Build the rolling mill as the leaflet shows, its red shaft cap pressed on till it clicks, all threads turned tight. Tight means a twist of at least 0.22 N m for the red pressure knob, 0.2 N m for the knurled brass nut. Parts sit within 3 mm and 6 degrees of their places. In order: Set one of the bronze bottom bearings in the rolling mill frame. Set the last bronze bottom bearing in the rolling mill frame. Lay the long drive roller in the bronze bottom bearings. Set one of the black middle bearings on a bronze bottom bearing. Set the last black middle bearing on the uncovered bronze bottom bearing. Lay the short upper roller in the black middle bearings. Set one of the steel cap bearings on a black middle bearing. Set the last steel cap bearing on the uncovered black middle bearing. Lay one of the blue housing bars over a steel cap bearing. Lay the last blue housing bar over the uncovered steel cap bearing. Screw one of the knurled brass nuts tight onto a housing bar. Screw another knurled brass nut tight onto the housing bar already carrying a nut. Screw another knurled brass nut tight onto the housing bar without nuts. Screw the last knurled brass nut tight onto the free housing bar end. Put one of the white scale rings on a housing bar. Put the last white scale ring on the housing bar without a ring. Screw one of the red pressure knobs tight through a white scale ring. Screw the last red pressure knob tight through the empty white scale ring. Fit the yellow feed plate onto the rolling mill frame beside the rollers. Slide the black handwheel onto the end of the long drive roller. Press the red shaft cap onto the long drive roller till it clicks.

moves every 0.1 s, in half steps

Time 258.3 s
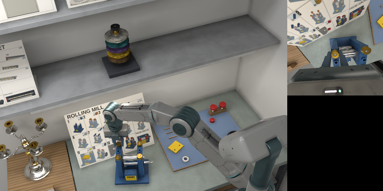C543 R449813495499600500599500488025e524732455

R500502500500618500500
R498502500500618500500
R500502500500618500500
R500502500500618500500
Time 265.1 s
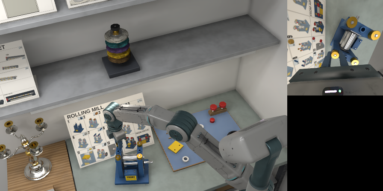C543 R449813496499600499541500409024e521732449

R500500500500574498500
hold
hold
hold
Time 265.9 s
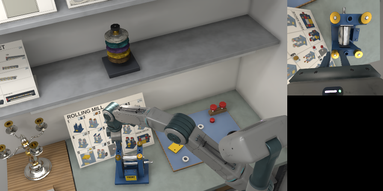C543 R449813496500600499509499400030e519733448

R502500500500474500500
R502500500500432500500
R502500500500398500500
R500500500500384500500
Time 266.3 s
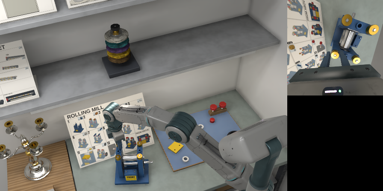C543 R449814496500600500547500412030e521732449

R500500500500382500500
R500500500500382500500
R500500500500382500500e518502530
R500500500498380500500
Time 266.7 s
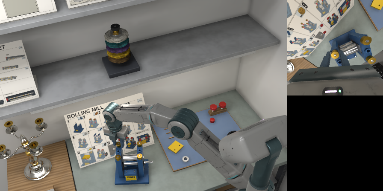C543 R449814495500600500597500474030e523732454

R502500502498382500500
R500500500498382500500
R500498498500382500500
R500498500500382500500
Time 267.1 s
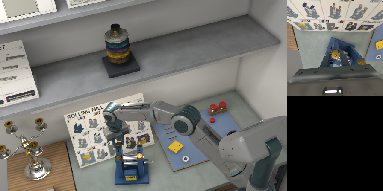C543 R449814496500600500585500553030e526733459

R500500500500382500500
R500500500500382500500
R500500500498382500500
R502500500498382500500
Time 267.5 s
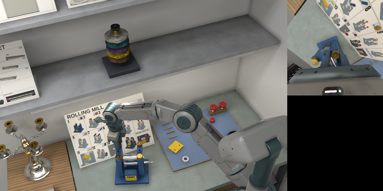C543 R449813496500600500518500598030e528735463

R502500500500382500500
R500500500500382500500
R500500500500382500500
R500500500500382500500
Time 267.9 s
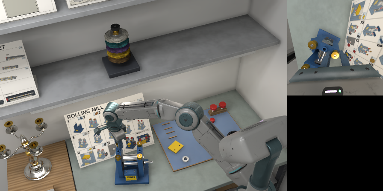C543 R449813496500600500441500581030e530737467

R500500500500382500500
R500498500500382500500
R500500500500382500500
R502500500500382500500e513516525
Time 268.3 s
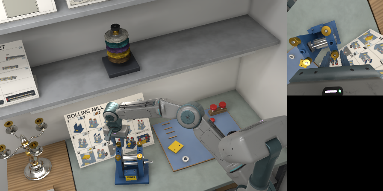C543 R449813496500600500401500511030e532739471

R502500500500382500500
R500500500498382500500
R500500500498406500469
R500500500500450502500
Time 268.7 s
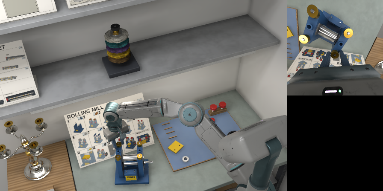C543 R449813496500600500421500439029e534742475

R502500500500484502500
R500500500500498500500
R500500500500526500500
R500500500500570500500
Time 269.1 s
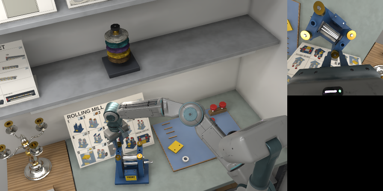C543 R449813496500600500425500434024e534742475

R500500498500604500500
R500500498500616500500
R500500498500618500500
R500500500500618500500
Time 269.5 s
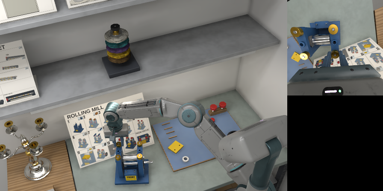C543 R449813496499600500400499508024e533739472

R500500500500618500500
R500500500500618500500
R498500500500618500500e491492484
R498500500500618500500
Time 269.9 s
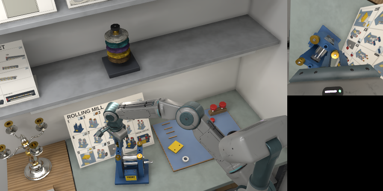C543 R449814496499600500430500572024e531736468

R498502500500618500500
R498502500500618500500
R498502500500618500500
R498502500500618500500
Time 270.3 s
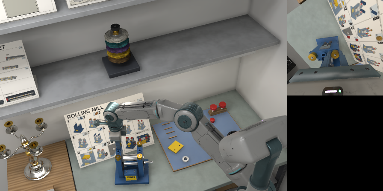C543 R449814496499600500515501599024e529734463

R498502500500618500500
R498502500500620500500
R500502500500620500500
R500502500500618500500
